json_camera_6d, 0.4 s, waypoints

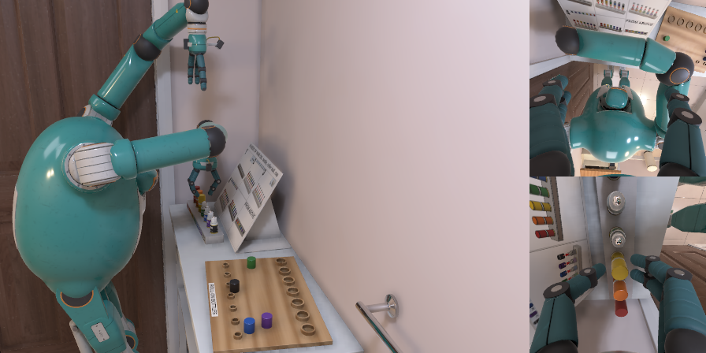R -226 57 1750, -9 95 29, -94 2 -35, 33, tips 0 -25 145, 12 25 146, -12 25 146. L -208 -295 1485, -2 95 32, 33 30 -89, 126, tips 0 75 145, 12 -74 147, -12 -74 147. Base. Camera 723, 3 -95 -32
{"right": {"position": [-0.226, 0.057, 1.750], "rotation": [0.339, 0.306, -0.890, -0.937, 0.024, -0.349], "gripper": 0.033, "thumb": [0.000, -0.025, 0.145], "index": [0.012, 0.025, 0.146], "middle": [-0.012, 0.025, 0.146]}, "left": {"position": [-0.208, -0.295, 1.485], "rotation": [0.943, -0.086, 0.322, 0.333, 0.305, -0.893], "gripper": 0.126, "thumb": [0.000, 0.075, 0.145], "index": [0.012, -0.074, 0.147], "middle": [-0.012, -0.074, 0.147]}, "base": [0.000, 0.000, 0.000]}

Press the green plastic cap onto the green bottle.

{"right": {"position": [-0.163, 0.100, 1.605], "rotation": [0.338, 0.307, -0.890, -0.937, 0.020, -0.349], "gripper": 0.033, "thumb": [0.000, -0.026, 0.146], "index": [0.012, 0.025, 0.146], "middle": [-0.012, 0.025, 0.146]}, "left": {"position": [-0.207, -0.294, 1.485], "rotation": [0.943, -0.085, 0.322, 0.333, 0.306, -0.892], "gripper": 0.126, "thumb": [0.000, 0.075, 0.145], "index": [0.012, -0.074, 0.147], "middle": [-0.012, -0.074, 0.147]}, "base": [0.000, 0.000, 0.000]}
